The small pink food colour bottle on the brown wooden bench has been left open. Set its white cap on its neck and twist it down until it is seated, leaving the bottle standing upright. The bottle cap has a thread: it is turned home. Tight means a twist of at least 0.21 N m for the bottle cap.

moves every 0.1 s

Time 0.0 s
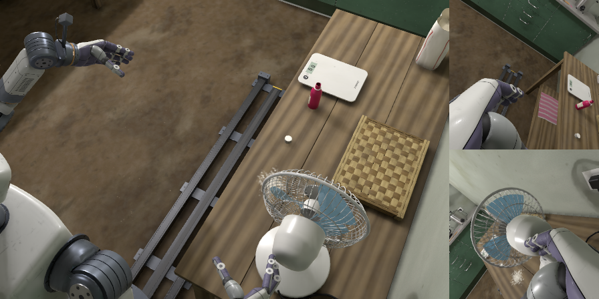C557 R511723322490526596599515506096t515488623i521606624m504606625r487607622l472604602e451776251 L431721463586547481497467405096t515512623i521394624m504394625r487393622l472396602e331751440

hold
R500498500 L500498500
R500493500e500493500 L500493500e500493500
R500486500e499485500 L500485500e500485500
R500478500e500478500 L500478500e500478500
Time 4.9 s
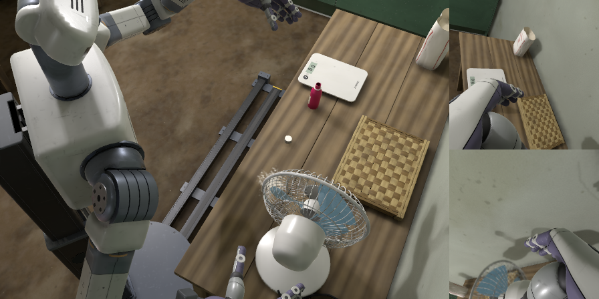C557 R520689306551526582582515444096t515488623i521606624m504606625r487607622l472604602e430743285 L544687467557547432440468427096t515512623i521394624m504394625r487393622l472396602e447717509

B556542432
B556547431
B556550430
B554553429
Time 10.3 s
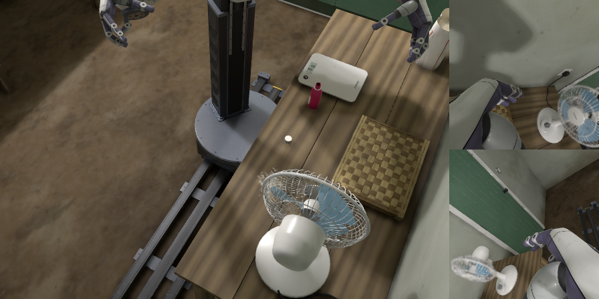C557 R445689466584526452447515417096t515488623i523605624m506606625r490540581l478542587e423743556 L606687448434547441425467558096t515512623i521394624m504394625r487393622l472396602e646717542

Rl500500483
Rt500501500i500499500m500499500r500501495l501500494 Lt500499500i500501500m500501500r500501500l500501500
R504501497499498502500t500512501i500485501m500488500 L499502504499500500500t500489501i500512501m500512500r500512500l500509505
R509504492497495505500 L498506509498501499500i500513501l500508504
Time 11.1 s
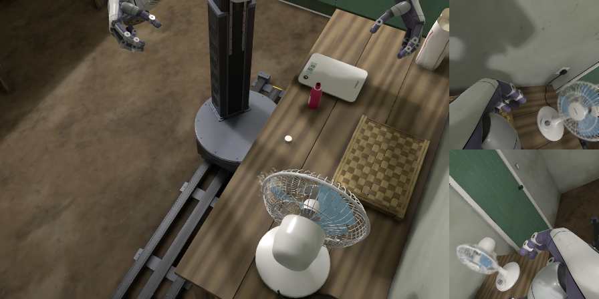C557 R453693460586534462459501409062t515508624i524583625m506586625r490540566l479539560e423745550 L605693455433544440427472562076t515499624i521408626m504407625r488407622l473406608e647723552

R530518485491487512500t500505500i500496500m500495500 L499522520496502499500t500495500i500499500
R531520487491487512500t500499500i500499500m501500500 L499523520496502499500t500503500i500498500m500501500
R532521489491487512500t500510499i499494499m500497499r500500498l500500499 L500524520496502499500
R533522491490487512500t500503500i500499500m500498500r500500499l500501500 L500524519496502499500
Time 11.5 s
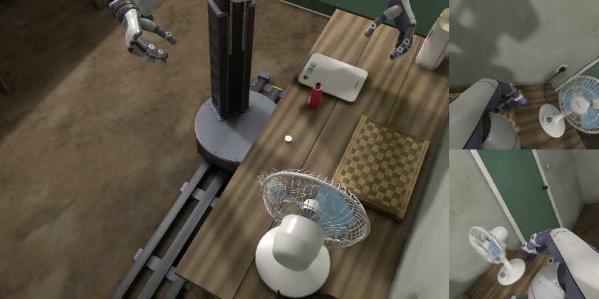C557 R463700455586542471474486404055t515511624i524580625m506582625r490540566l479539560e425748546 L605701461432542440428476565071t515495625i521408626m504409625r488407622l473406607e647729566

R534523492491487512500t500511499i500494500m500493499r500500499l500500499 L500524518497502499500
R534524493490488512500t500498500i500502500m500500501r500500501l500500501 L500525518497502499500
R534525494490488512500i500502500m500501500 L500525518497502499500
R534525496490487512500 L500525518497502499500
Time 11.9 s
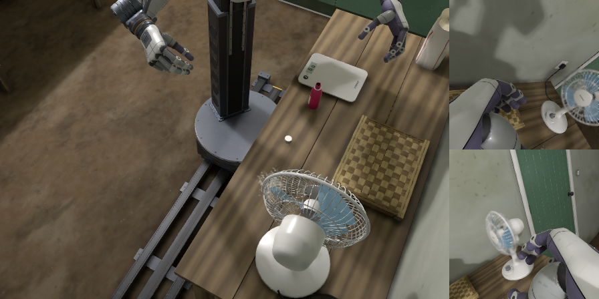C557 R478711452582554480497470405046t515517624i523578625m506578625r490540566l478539560e428750543 L605712469431540439429481568075t515498625i521408626m504408625r488407622l473406607e646733581

R535526497491487512500 L500525517497501500500
R534527498490487512500 L500526517497501500500e493501537
R534528498490487511500 L500526516497501499500e493499537
R534527499490487511500 L500525516497502499500
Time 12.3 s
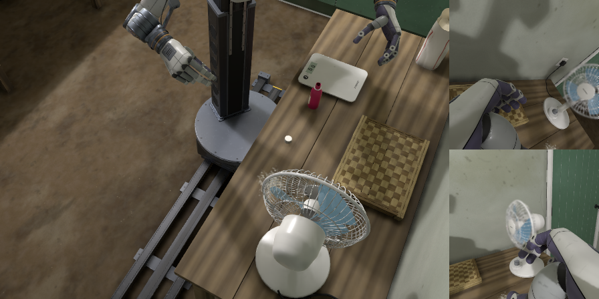C557 R492722451575565487520459411050t515515624i524579625m506579625r490540566l478539560e429752541 L605721476430538439430484570075t515498625i521408626m504408625r488407622l473406607e643734596

R533527499490487511500e492496491 L499525516497502499500
R531526499490488511500e461472487 L499525515497501499500
R530526500490488510500e440450477 L499525514497501499500
R531527502490488510500e441443465 L498525514497502500500
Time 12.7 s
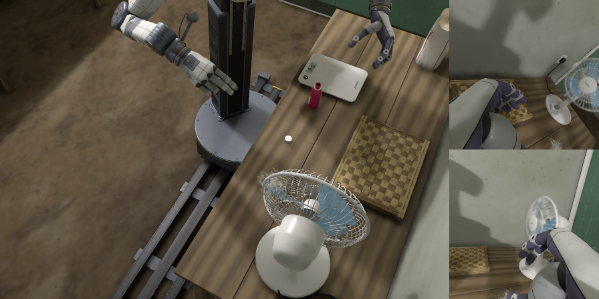C557 R504732451567574489541452422050t515515624i524579625m506579625r490540566l478539560e418743535 L605731482430536439431488572075t515498625i521408626m504408625r488407622l473406607e640733607

R532528502490487510500e461454457 L498527514497502499500
R533528502490487510500e479468454 L499527514497501500500
R532528502489487510500e492478455 L500528514497501500500
R532528503489487510500e499485455 L499528514497502499500
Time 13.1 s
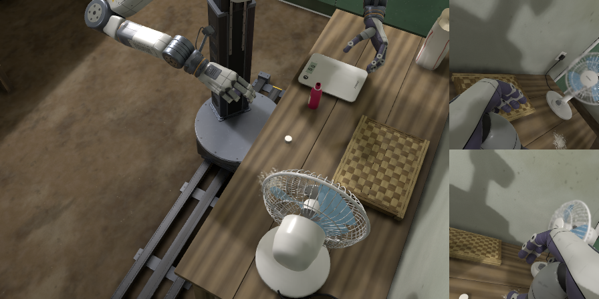C557 R516744452558581490560449438050t515515624i524579625m506579625r490540566l478539560e407729518 L604741487429534439433491574075t515498625i521408626m504408625r488407622l473406607e636731616

R530528503489487510500e505489456 L497527514497502499500
R529528503489487510500e509492457 L496527513497502499500
R528527503489487510500e512493459 L496528512497501499500
R528527504488487510500e515494460 L496528511497502499500
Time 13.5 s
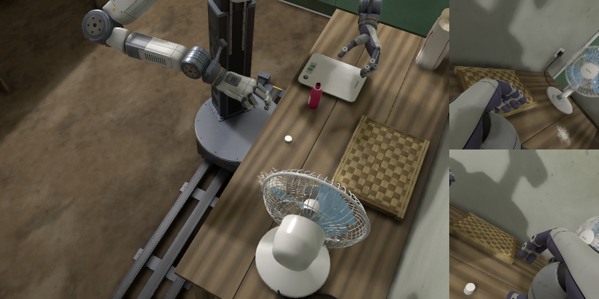C557 R527755453549586486576451458050t515515624i524579625m506579625r490540566l478539560e410725501 L603752493428532439435496576075t515498625i521408626m504408625r488407622l473406607e635729621

R527526504489487510500e518494461 L496528511497502499500
R526527504489487510500e520494461 L495528510496502499500
R524525503489487510500e521492462 L493528509496502499500
R524526504488486510500e523492463 L492529508496502499500
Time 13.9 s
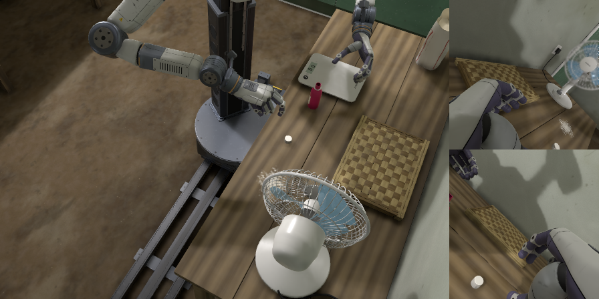C557 R536764453540590481587456476050t515515624i524579625m506579625r490540566l478539560e417723487 L601761496427530439436500577075t515498625i521408626m504408625r488407622l473406607e634729623

R523524504488486509500e525492465 L491528507496502499500
R523525504488486509500e527492467 L490528505496502499500
R520522503489488509500e526492470 L488526503496502499500
R516518503491490507500e523492476 L489520500496502499500
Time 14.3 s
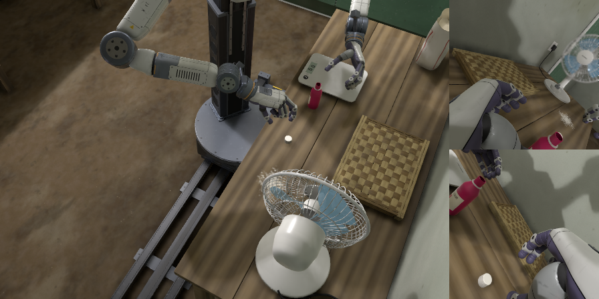C557 R546774454532590472594467502050t515515624i524579625m506579625r490540566l478539560e427720474 L597773499425528440439506579075t515498625i521408626m504408625r488407622l473406607e632732621

R510513502494493505500e516494484 L491515500
R504507501497496503500
L498502500500500500500
L500500500
